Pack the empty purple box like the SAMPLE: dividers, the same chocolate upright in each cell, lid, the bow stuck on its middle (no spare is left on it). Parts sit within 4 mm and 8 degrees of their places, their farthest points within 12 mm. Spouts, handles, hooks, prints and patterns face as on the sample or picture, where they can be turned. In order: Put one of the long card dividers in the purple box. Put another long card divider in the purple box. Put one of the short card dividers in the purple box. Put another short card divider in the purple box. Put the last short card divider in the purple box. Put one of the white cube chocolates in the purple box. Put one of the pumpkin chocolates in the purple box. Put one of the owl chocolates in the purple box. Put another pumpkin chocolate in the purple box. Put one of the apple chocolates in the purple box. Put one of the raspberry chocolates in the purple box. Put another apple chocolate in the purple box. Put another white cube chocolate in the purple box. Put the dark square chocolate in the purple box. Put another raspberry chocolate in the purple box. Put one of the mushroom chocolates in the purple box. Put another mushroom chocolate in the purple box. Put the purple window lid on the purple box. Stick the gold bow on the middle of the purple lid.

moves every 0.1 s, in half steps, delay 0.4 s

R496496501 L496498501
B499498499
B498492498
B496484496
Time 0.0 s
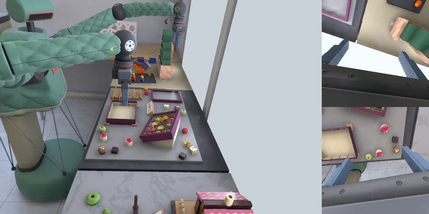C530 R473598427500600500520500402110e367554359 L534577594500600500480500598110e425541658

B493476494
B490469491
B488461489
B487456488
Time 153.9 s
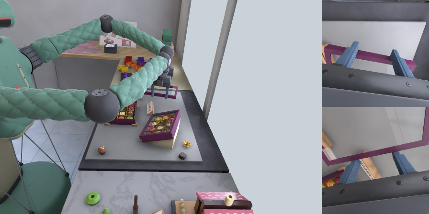C530 R509635507501600499598499480070e457588394 L518635548500600501598500480070e411556614

R411496458501544502500 L463496413500546500500
R413496462503544501500 L460496413500546500500e529502464
R416496463502544499500e486502451 L460498411498546501500
R418496464500544500500e486500458 L456498408498546501500
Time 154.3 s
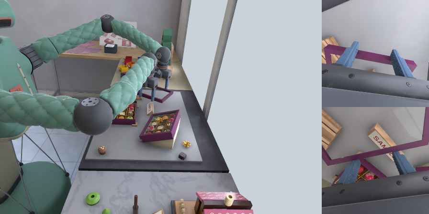C530 R491635497501600500587499450070e454588378 L512635534500600500587500450070e413555611

R419498465500544500500e486498462 L453500407498546501500
R422502466503546501500 L450502404498546501500
R425504467503546501500 L449504402499546503500
R426504466502546499500 L446506402499546503500
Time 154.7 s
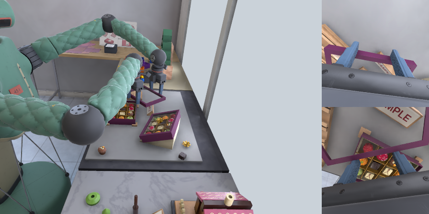C530 R474635489501600499567499425070e451588366 L505635517501600501567500425070e416554606

R430506469500544500500 L444508402499546503500
R435506471500542500500 L443508408498544501500e534510451
R444506476500538500500 L447508417498538501500
R460504481502528499500 L456506437499530503500
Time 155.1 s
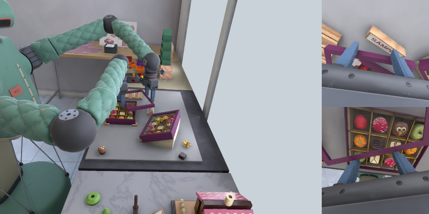C530 R457636482500600500540500408070e448587358 L496636499501600500540500408070e421554599

R475502490500518500500 L469504459501520502500
R491498495499508498500 L482500482
L488498494
hold
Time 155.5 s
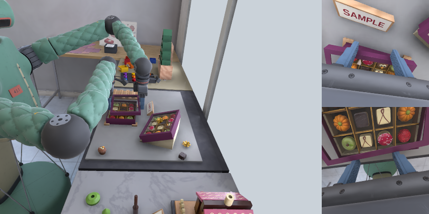C530 R445638476500600500512500401070e445587352 L487638481501600500512500401070e426554591

hold
R502504504502502499500 L493506499499502503500
R502510504e501506502 L491512500
R502512504e502510504 L493514499
